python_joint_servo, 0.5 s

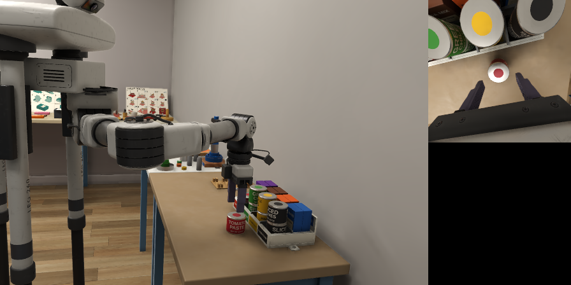R joints 60 93 -88 121 -86 91 -137, 652 6 88, 0 0 -100, 32 -95 0, 68. Torso joints 604. Base. Camera 621 -958 452, -4 98 -20, 100 6 6
arm.servo_j([1.046, 1.625, -1.527, 2.119, -1.500, 1.581, -2.395])
arm.gripper.move(0.068)
torso.move(0.604)
base.move(0.000, 0.000, 0.000)

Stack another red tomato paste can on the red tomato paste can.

arm.servo_j([1.028, 1.580, -1.615, 2.102, -1.583, 1.531, -2.396])
arm.gripper.move(0.050)
